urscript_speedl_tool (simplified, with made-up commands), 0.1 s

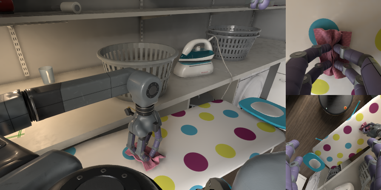R 319 -1 379, 0 100 0, -98 0 19, 151, tips 22 -87 176, 22 87 176, -22 87 176, -22 -87 176. L 4 482 461, 0 100 0, 70 0 71, 4, tips 22 9 177, 22 -14 177, -22 -12 177, -22 11 176. Camera 464, 0 47 88, 100 1 0

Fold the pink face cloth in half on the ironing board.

right: speedl(in_tool([0.000, 0.000, 0.000, 0.00, 0.00, 0.00]), a=5)
right: rq_move(0)
right: set_thumb([0.000, 0.000, 0.000])
right: set_index([0.000, 0.000, 0.000])
right: set_middle([0.000, 0.000, 0.000])
right: set_ring([0.000, 0.000, 0.000])
left: speedl(in_tool([0.001, 0.001, -0.114, 0.32, 0.00, 0.00]), a=5)
left: rq_move(255)
left: set_thumb([0.000, 0.000, 0.000])
left: set_index([0.000, 0.000, 0.000])
left: set_middle([0.000, 0.000, 0.000])
left: set_ring([0.000, 0.000, 0.000])
